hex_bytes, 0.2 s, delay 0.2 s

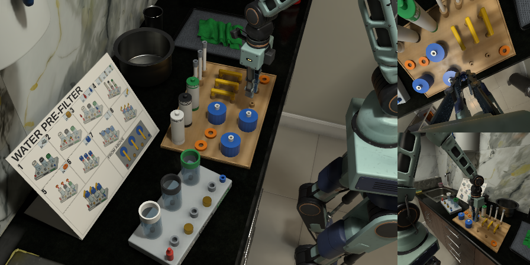R 166 966 1020, 0 100 1, 50 -1 87, 16. Base. Camera 1082, 0 75 66, 100 0 0

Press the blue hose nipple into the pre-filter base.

7FB51078A8018015EAFFF800800800
